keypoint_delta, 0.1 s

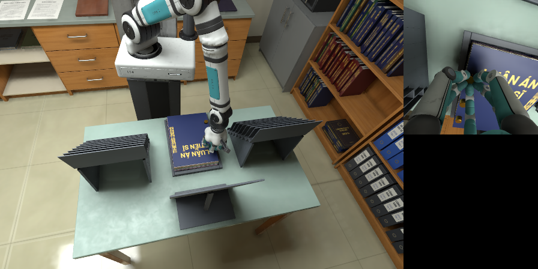R 124 902 555, 0 100 0, -87 0 48, 14, tips 0 -16 146, 15 2 145, 5 13 144, -10 10 145, -15 -4 145. Base. Camera 978, 6 82 57, 100 -8 0

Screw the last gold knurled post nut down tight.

R500500499497500503505500499t500500499i500500500m500500500r499500500l500500501 B500500500
